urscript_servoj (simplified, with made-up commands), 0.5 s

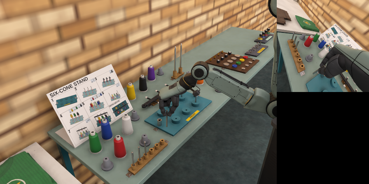R joints -43 -14 128 11 -74 -14, 330 313 972, 4 8 -100, 52 85 8, 0, tips 19 45 149, 22 66 150, 8 54 77, -14 51 69. Torso joints 774. Base. Camera -505 753 1667, 80 -29 -52, -38 -92 -7
servoj([-0.7512, -0.2430, 2.2395, 0.1897, -1.2901, -0.2482])
rq_move(255)
set_thumb([0.019, 0.045, 0.149])
set_index([0.022, 0.066, 0.150])
set_middle([0.008, 0.054, 0.077])
set_ring([-0.014, 0.051, 0.069])
set_torso([0.774])
set_base([0.000, 0.000, 0.0000])

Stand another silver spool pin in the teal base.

servoj([-0.3470, -0.2303, 2.2288, 0.4473, -1.4153, -0.6341])
set_thumb([0.022, 0.055, 0.146])
set_index([0.023, 0.056, 0.147])
set_ring([-0.014, 0.052, 0.068])
